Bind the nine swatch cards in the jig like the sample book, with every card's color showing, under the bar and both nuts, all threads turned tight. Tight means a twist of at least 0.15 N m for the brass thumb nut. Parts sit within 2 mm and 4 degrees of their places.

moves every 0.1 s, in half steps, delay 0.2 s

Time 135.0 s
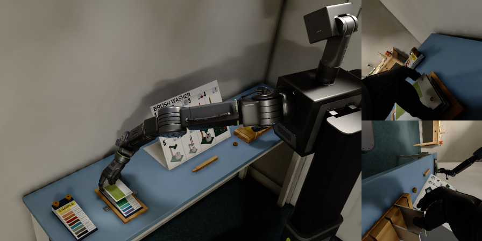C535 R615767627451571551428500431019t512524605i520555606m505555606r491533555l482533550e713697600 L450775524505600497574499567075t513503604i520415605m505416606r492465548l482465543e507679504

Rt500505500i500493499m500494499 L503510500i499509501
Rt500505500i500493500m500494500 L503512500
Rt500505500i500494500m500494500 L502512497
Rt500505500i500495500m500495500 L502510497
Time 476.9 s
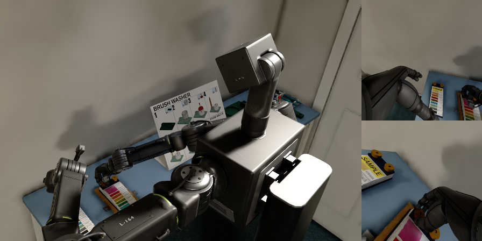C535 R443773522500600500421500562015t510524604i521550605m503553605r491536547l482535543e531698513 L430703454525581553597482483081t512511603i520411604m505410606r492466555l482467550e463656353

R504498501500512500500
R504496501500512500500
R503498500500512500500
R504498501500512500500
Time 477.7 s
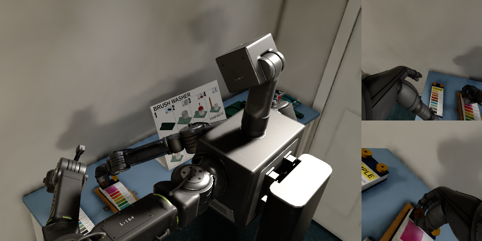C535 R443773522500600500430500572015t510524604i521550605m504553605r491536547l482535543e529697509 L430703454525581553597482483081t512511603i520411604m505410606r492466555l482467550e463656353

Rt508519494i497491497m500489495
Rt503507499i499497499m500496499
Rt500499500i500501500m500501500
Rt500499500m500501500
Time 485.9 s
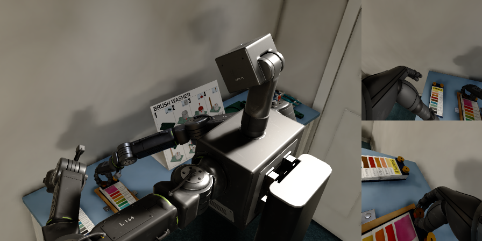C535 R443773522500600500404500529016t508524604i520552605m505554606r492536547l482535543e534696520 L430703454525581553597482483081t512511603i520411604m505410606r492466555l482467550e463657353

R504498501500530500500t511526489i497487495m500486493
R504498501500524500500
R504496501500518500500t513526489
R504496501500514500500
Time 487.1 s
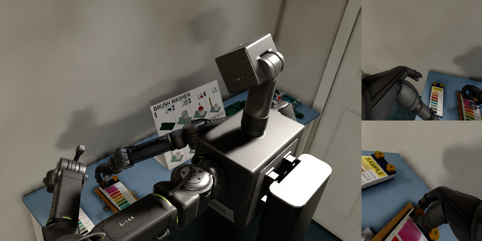C535 R443772522500600500419500559014t516526604i521551605m506554606r492536547l482535543e532698515 L430703454525581553597482483081t512511603i520411604m505410606r492466555l482467550e463657353

R507498500500516500500
R506498502500524500500
R506498502500524500500
hold
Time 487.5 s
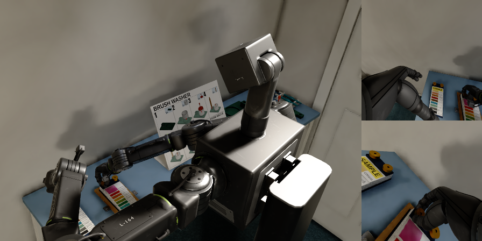C535 R443772522500600500423500564014t516526604i520550605m506554606r492536547l482535543e531698514 L430703454525581553597482483081t512511603i520411604m505410606r492466555l482467550e463657353

R509500502t498517492i499492496m499484492
R506498499500500500500t494511495i499491497m499486494
Rm499486494
hold
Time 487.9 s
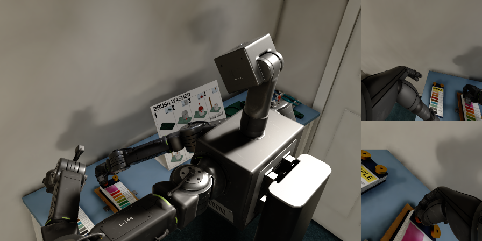C535 R442772522499600500430500572000t522542598i519546603m505551604r492536547l482535543e529697511 L430703454525581553597482483081t512511603i520411604m505410606r492466555l482467550e463657353

Rt494510495i498491497m499486494
Rm498485494
Rt494511495i498490496
R506496499m498485493
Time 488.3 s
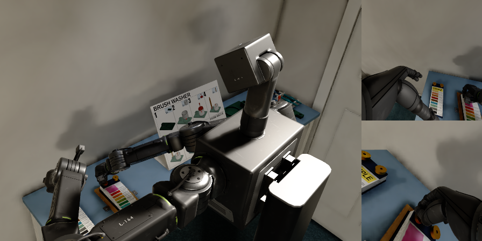C535 R442772522499600500430499571000t522541599i519544603m507549605r492536547l482535543e529697511 L430703454525581553597482483081t512511603i520411604m505410606r492466555l482467550e463657353

hold
Rt495512494m501485493
Ri498489495
Rt496511494
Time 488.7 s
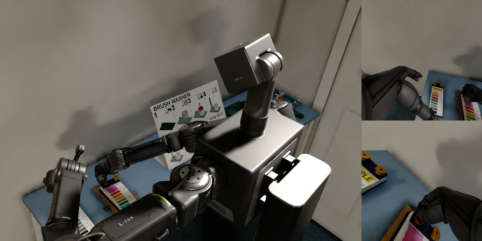C535 R441772522499600500430500571000t521542599i519545604m501548605r492536547l482535543e529697510 L430703454525581553597482483081t512511603i520411604m505410606r492466555l482467550e463657353

Rt495507496i499490496m504489494
Rt494494502i501500499m505499498r500499503l501499503
Rt492478505i502513501m504511500r500497505l501498506
Rt492474505i501515501m501514500r500499505l500499504
Rt491472505m501514500
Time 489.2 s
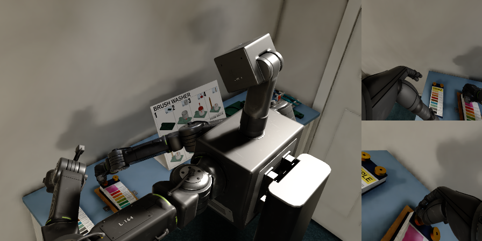C535 R441772522499600500430500571000t521542599i518547605m503548605r492535548l482535543e529697510 L430703454525581553597482483081t512511603i520411604m505410606r492466555l482467550e463657353

Rt490474503i501506500m501507500r500500502l500500501
Rt489472503m501502500
Rt487470503r500500502l500500501
Rt486469503r500500502l500500501
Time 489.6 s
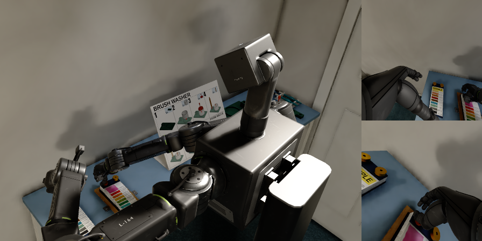C535 R441771522499600500430500571017t520533600i519562606m505562605r492534553l482533548e528696510 L430703454525581553597482483081t512511603i520411604m505410606r492466555l482467550e463657353

Rt485467502i500499500l500500501
Rt494490500l500500501
Rt504509500
Rt506515501
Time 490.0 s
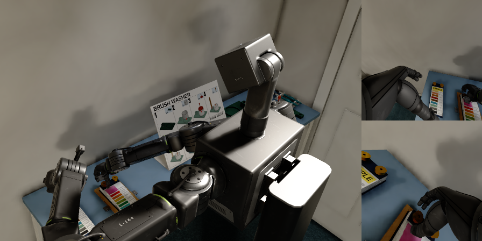C535 R442772522499600500430500572045t507504604i520562606m505562605r492534555l482533549e529697511 L430703454524581553597482483081t512511603i520411604m505410606r492466555l482467550e463657353

Rt505512500
hold
hold
R508498499500494500500
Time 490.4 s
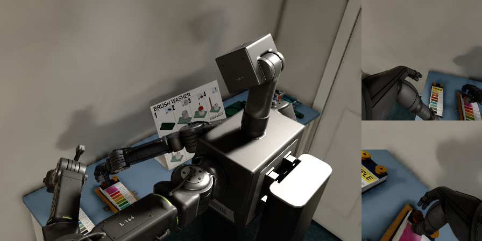C535 R442772522500600500430500571035t511514604i520561606m505562605r492534555l482533550e529697510 L430703454525581553597482483081t512511603i520411604m505410606r492466555l482467550e463657353

R508500499500488500500t501501500
R508502499500478500500
R507500498499466502500
R506500499499456502500
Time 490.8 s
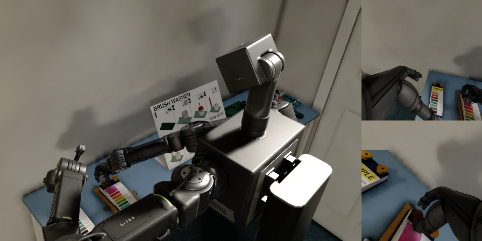C535 R442772522500600500428500570033t512516604i520561606m505562605r492534555l482533550e529697511 L430703454524581553597482483081t512511603i520411604m505410606r492466555l482467550e463657353

R507500500499448502500
R506500502500444500500
R506500502500442500500
R506500499500440500500
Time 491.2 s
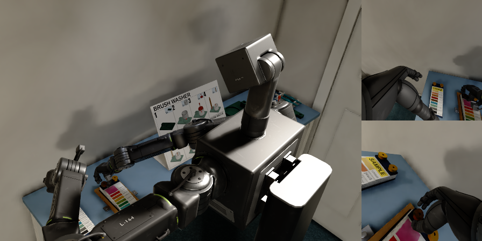C535 R443772522499600499414500551032t513517604i520561606m505562605r492534555l482533550e533698517 L430703454525581553597482483081t512511603i520411604m505410606r492466555l482467550e463657353

R506500499500442500500
R506498499499446502500
R504498501499452502500
R504498501500464503500
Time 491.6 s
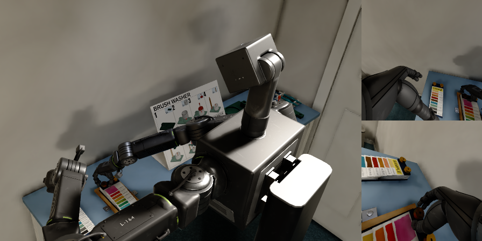C535 R443773522500600499403500523032t513517604i520561606m505562605r492534555l482533550e534697521 L430703454525581553597482483081t512511603i520411604m505410606r492466555l482467550e463657353

R504498501502476501500
R504496498502486501500
hold
hold
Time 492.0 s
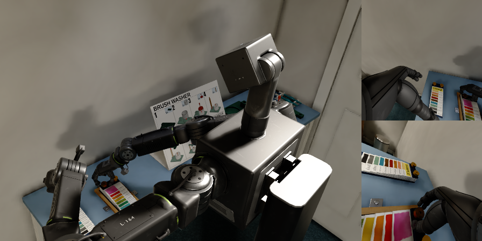C535 R443773522500600499400500496032t513517604i520561606m505562605r492534555l482533550e534697520 L430703454525581553597482483081t512511603i520411604m505410606r492466555l482467550e463657353

hold
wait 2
R503498500
hold
R503498500498502499500
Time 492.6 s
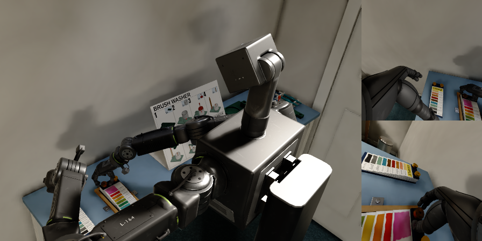C535 R443773522500600500400500493032t513517604i520561606m505562605r492534555l482533550e534697520 L430703454525581553597482483081t512511603i520411604m505410606r492466555l482467550e463657353

hold
hold
hold
hold
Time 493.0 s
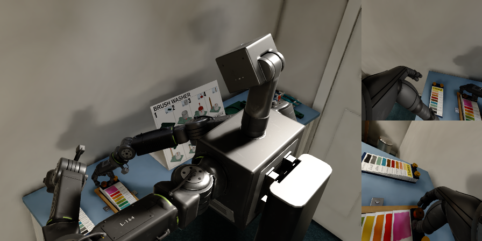C535 R443773522500600499400500494032t513517604i520561606m505562605r492534555l482533550e533697520 L430703454525581553597482483081t512511603i520411604m505410606r492466555l482467550e463657353

Rt500504500i500494499m500496500
hold
Rt500504500i500494500m500495500
Rt500503500i500496500m500495500
Rt500503500i500496500m500496500
Rt500503500i500499500m500495500
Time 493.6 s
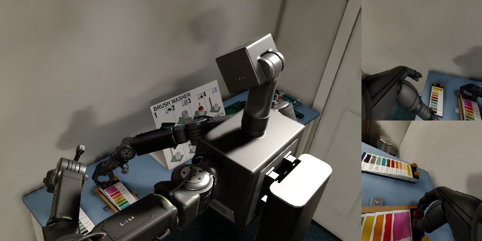C535 R443773522500600499400500494025t513520604i520556605m505559605r492534555l482533550e533697519 L430703454525581553597482483081t512511603i520411604m505410606r492466555l482467550e463657353

Rt500499500m500495500
Rt500505499i499496499m500498499
Rt501515496i499491498m499494497r500500498l501500499
Rt502522493i498489496m499492495l501500498
Rt502519494m499492496r500500497
Rt502519494i498489497m500491497l500500498
Ri498488497r500500498l500500498
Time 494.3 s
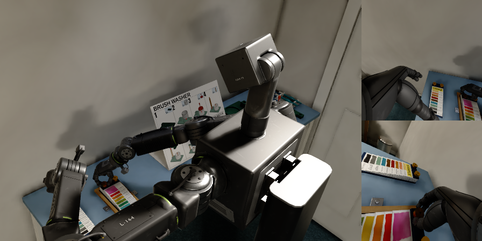C535 R443773522500600499400500494018t513523604i520553605m505554605r492534554l482533549e533697520 L430703454525581553597482483081t512511603i520411604m505410606r492466555l482467550e463657353

Rt503519494r500500498
Ri498488496r500500498l500500498
hold
Rt502520493r500500498l500501498
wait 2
Rr500501499l500501499
hold
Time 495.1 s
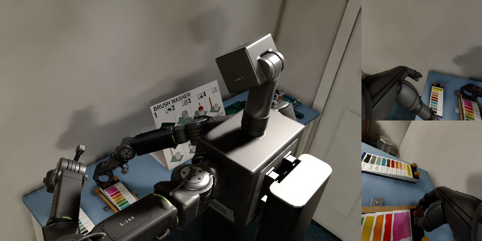C535 R443773522500600499400500494017t512524604i520553606m505553605r492534549l482535544e533697520 L430703454525581553597482483081t512511603i520411604m505410606r492466555l482467550e463657353

hold
R504498498502506501500r499501499
R504498498502516501500
R504496498500526500500e500492507
R503496500500530500500
R503496500500532500500t504519494i498489496r500501499
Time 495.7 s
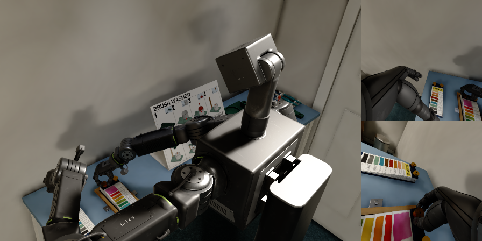C535 R443773522500600500400500499017t512524604i520553606m505553605r491535548l482535543e534697520 L430703454525581553597482483081t512511603i520411604m505410606r492466555l482467550e463657353

R503496500500532500500
R503496500500532500500
R506498499500534500500t507522492i498488495m499490495
R506496499502534501500t508524491i498487495m499488494
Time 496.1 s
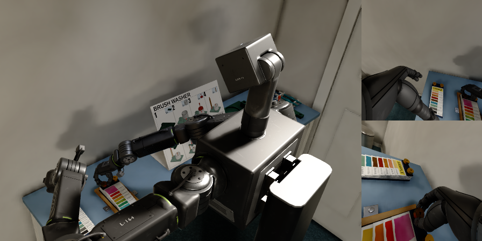C535 R443773522500600500402500517016t509524604i520552605m505553605r491536547l482535543e534696521 L430703454525581553597482483081t512511603i520411604m505410606r492466555l482467550e463657353

R506496499502534501500t510527489i498486495m499487494
R503498500500534500500i498487495
R503498500500534500500t512526490
R503496500500530500500i497487495m500486494
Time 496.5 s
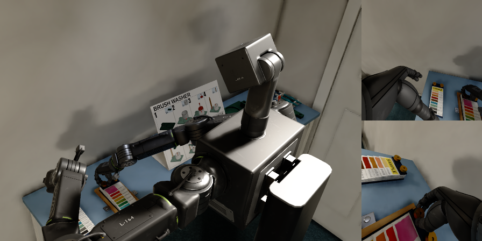C535 R443773522500600500407500536015t507525604i520551605m505554605r491536547l482535543e534697520 L430703454525581553597482483081t512511603i520411604m505410606r492466555l482467550e463656353

R504496501502522501500
R506496499500516500500t513526489
R506496499500514500500
R504496498500512500500t514527489m498486493
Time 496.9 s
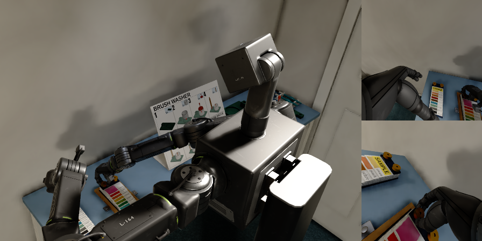C535 R443773522500600500413500550015t507524604i520551605m506554605r491536547l482535543e533697517 L430703454525581553597482483081t512511603i520411604m505410606r492466555l482467550e463657353

R504496498500512500500
R504496498500512500500t515526489i497486495
R504496498500512500500
R504496498500512500500
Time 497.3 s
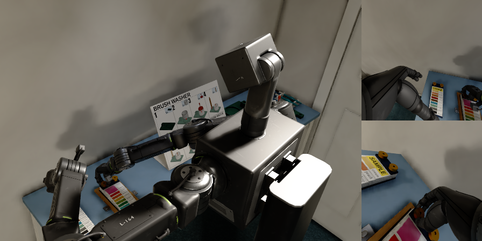C535 R443773522500600500417500556015t508525604i520552605m504554605r491536547l482535543e532698516 L430703454525581553597482483081t512511603i520411604m505410606r492466555l482467550e463657353

R504498501500512500500
R506498502500512500500t504523490
R509500502500512500500t496512495i499487494m501485493
R507496498500498500500t492507498i499489496m501487495
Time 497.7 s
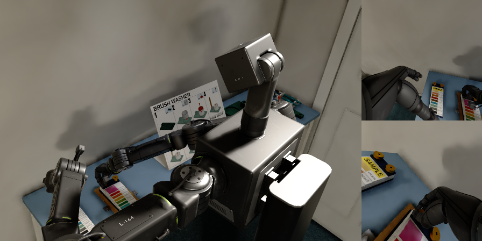C535 R443772521500600500420500560005t522534601i518549605m504553605r491536547l482535543e531698515 L430703454525581553597482483081t512511603i520411604m505410606r492466555l482467550e463656353

Ri499489496
Ri499489496m499487495
Rt493509496i499487495m499486494
Ri498487495
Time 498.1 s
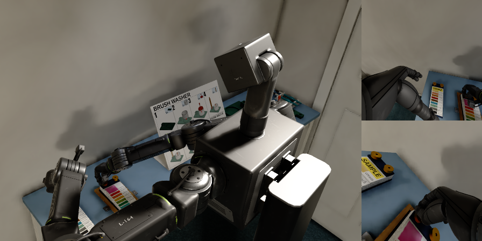C535 R442772522500600500421500561000t523543598i519547604m506551605r491536547l482535543e531697514 L430703454525581553597482483081t512511603i520411604m505410606r492466555l482467550e463656353

Rt493510495m499485493
R506496499
hold
hold
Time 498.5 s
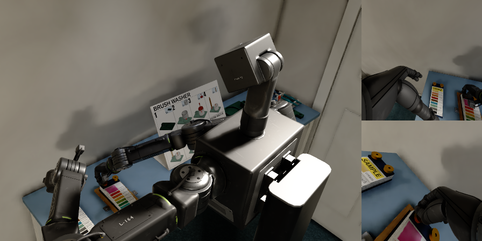C535 R442772522500600500421500561000t523543599i519546605m505550605r491536547l482535543e531697514 L430703454525581553597482483081t512511603i520411604m505410606r492466555l482467550e463656353

hold
hold
Rt496509496i498489495m501487494
Rt493497501i500498498m501496497r500499503l501499502
Rt491481504i501512501m501508500r500498507l500499503
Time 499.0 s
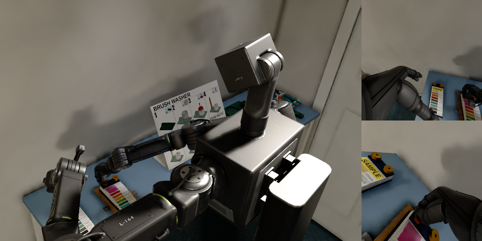C535 R442772522500600500421500561000t522542599i519546605m504549605r491536547l482535543e531697514 L430703454525581553597482483081t512511603i520411604m505410606r492466555l482467550e463656353

Rt490473504i502517502m500512500r500499505l500499504
Rt490470505i501516502m501513501l500499503
Rt489470504i500508500m500508500r500500502
Rt487470503m500502500l500500501
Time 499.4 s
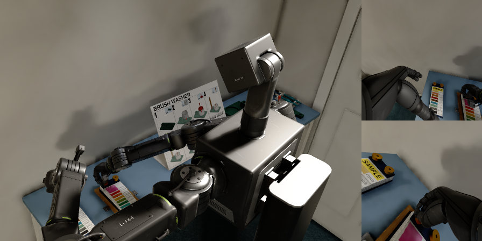C535 R441771521499600500421500561009t520536599i520558606m505558605r492534552l482534547e531697514 L430703454525581553597482483081t512511603i520411604m505410606r492466555l482467550e463656353

Rt494490500l500500501
Rt501504500r500500502l500500501
Rt504509501l500500501
Rt503509501i500499500
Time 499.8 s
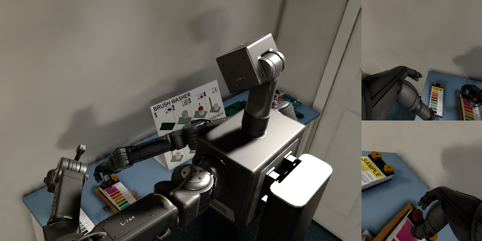C535 R443772522500600500421500561043t509507604i519563605m505562605r492534554l482533548e531697514 L430703454524581553597482483081t512511603i520411604m505410606r492466555l482467550e463657353

Rl501500501
hold
hold
R506500499500494500500
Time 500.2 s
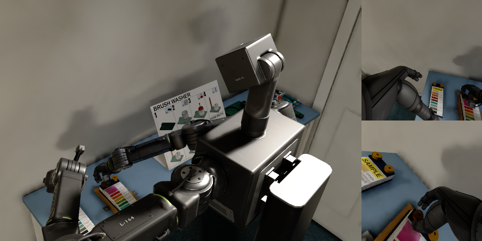C535 R442772522500600500421500561033t512517605i519562605m505562605r492534556l482533549e531697514 L430703454525581553597482483081t512511603i520411604m505410606r492466555l482467550e463657353

R505502496500488500500
R507502498499476502500
R507502498499466502500
R507502500499454502500
